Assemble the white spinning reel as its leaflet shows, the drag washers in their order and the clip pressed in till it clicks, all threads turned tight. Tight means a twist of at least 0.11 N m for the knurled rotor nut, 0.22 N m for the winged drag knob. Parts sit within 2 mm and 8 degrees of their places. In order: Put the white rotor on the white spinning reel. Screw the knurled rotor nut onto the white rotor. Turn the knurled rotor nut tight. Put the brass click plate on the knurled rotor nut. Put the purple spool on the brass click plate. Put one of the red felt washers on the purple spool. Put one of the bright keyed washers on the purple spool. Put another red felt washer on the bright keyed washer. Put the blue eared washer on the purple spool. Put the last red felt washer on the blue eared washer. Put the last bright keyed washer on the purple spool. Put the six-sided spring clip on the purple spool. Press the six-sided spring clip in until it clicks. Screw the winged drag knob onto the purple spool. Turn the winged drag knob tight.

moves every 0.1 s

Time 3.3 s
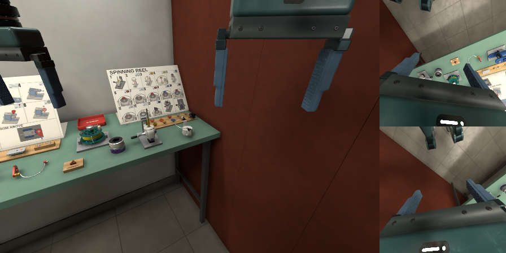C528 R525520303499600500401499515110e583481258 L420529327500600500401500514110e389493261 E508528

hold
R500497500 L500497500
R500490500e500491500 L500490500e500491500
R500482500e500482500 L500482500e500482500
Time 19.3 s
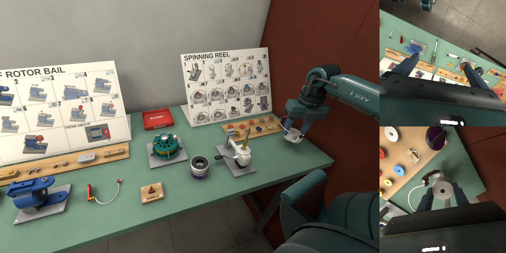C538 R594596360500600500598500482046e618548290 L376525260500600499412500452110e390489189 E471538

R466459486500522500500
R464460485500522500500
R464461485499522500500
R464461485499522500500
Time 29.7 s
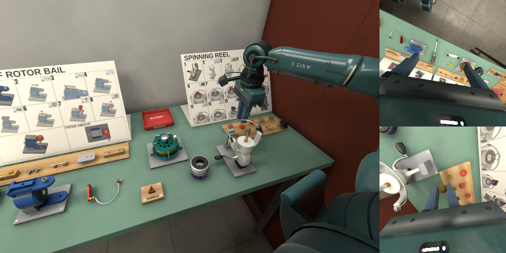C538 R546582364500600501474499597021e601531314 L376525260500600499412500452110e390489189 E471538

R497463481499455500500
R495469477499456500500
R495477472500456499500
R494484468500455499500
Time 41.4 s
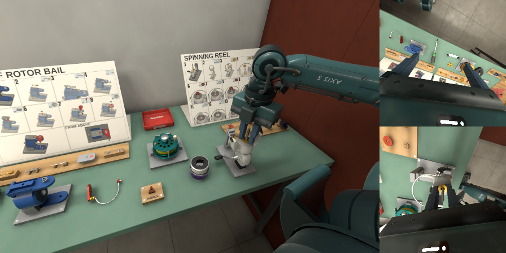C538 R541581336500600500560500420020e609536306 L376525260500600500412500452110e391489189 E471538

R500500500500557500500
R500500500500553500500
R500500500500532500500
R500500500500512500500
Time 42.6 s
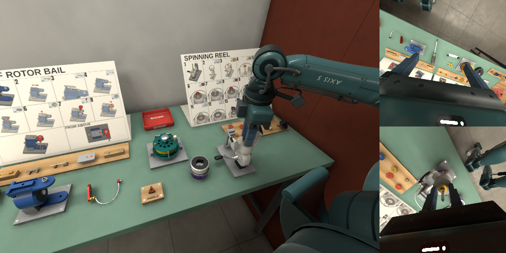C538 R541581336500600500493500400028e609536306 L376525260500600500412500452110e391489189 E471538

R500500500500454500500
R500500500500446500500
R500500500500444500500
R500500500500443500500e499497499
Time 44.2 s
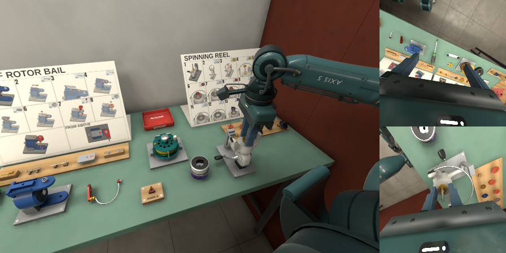C538 R541581336500600500483500599028e609536306 L376525260500600499412500452110e390489189 E471538

R500501500500443500500
R500501500500443500500
R500500500500444500500
R500500500500443500500
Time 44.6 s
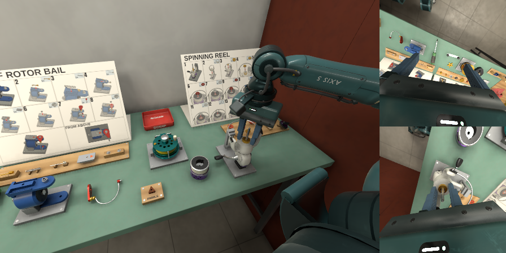C538 R541581336500600500414500551028e609536306 L376525260500600500412500452110e390489189 E471538

R500500500500443500500
R500500500499444500500
R500500500499443500500
R500500500500443500500e499497499
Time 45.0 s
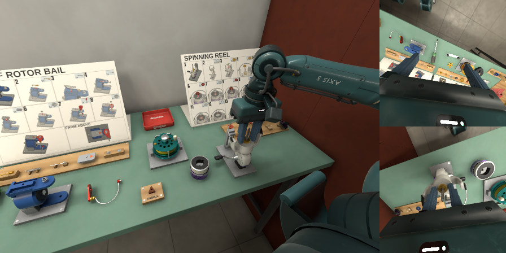C538 R541581336500600500406500466028e609537306 L376525260500600499412500452110e390489189 E471538

R500500500500447500500
R500499500500468500500
R500500500500489500484
hold
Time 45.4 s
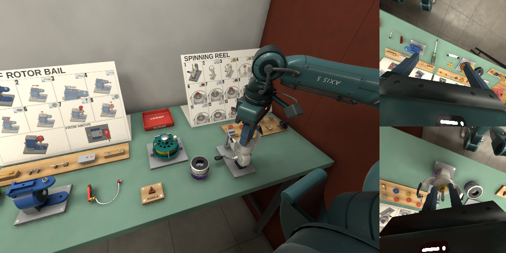C538 R541581336500600500434500425028e609536306 L376525260500600499412500452110e390490189 E471538

hold
hold
hold
hold
hold
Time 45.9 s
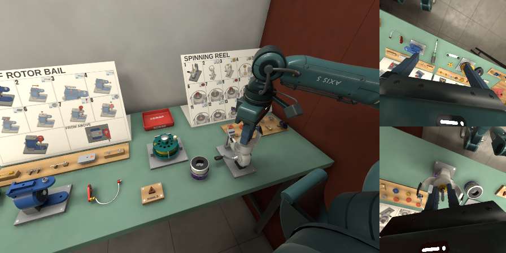C538 R541581336500600500434500425021e609536306 L376525260500600500412500452110e390490189 E471538

hold
R500500500500504500500
R500500500500524500500
R500500500500546500500
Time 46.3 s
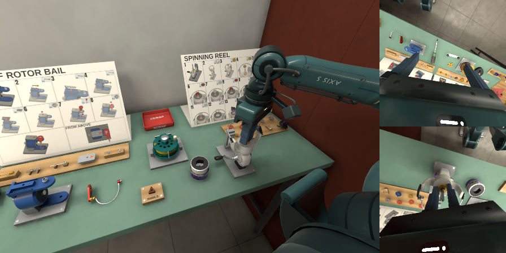C538 R541581336500600500423500436020e609536306 L376525260500600500412500452110e390490189 E471538

R500500500500555500500
R500500500500557500500
R500500500500557500500
R500500500500556500500
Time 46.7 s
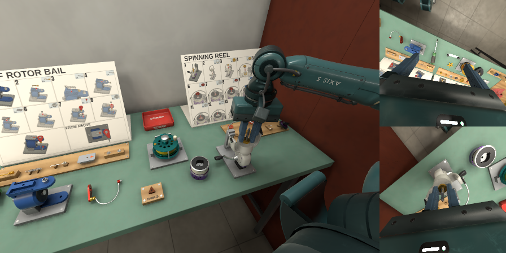C538 R541581336500600500401500517020e609537306 L376525260500600499412500452110e390490189 E471538

R500500500500556500500
R500500500500557500500e500497500 Le501500500
R500500500500556499500
R500500500500557499500
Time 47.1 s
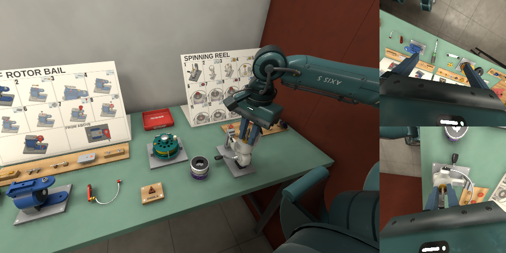C538 R541581336500600500448500585020e609536306 L376525260500600500412500452110e390489189 E471538

R500500500500558500500
R500500500501557500500
R500500500501557500500
R500500500500556500500
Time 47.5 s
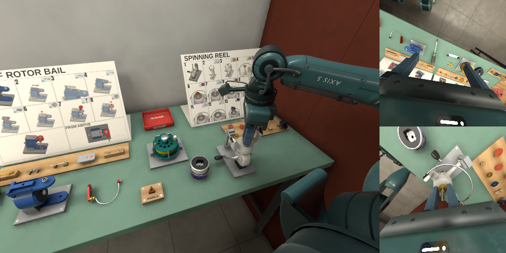C538 R541581336500600500532500595020e609537306 L376525260500600500412500452110e390489189 E471538

R500500500500557500500
R500500500501557500500
R500500500501557500500e500496500 Le501500500
R500500500500557500500
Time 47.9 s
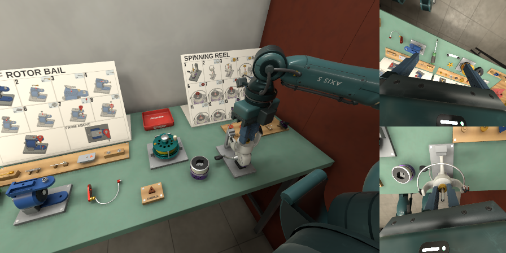C538 R541581336500600500593500537020e609536305 L376525260500600499412500452110e390489189 E471538

R500500500500557500500
R500500500500556500500
R500500500500557500500
R500500500500557500500
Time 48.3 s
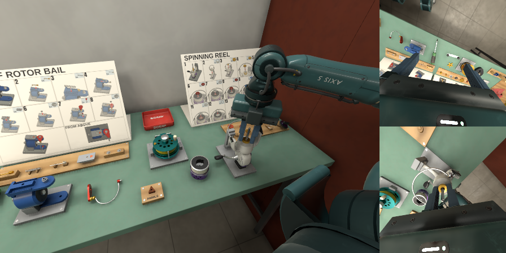C538 R541581336500600500588500453020e609536306 L376525260500600500412500452110e390489189 E471538

R500500500500557500500
R500500500500557500500
R500500500500558500500
R500500500500553500500
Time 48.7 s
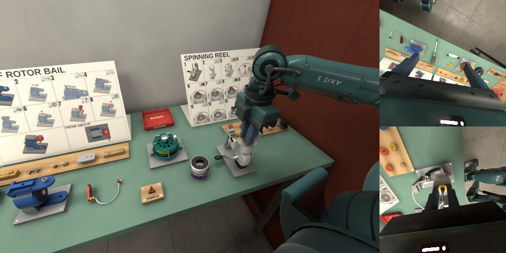C538 R541581336500600500520500402020e609536306 L376525260500600500412500452110e390489189 E471538

R500500500500533500500
R500500500500511500500
hold
hold
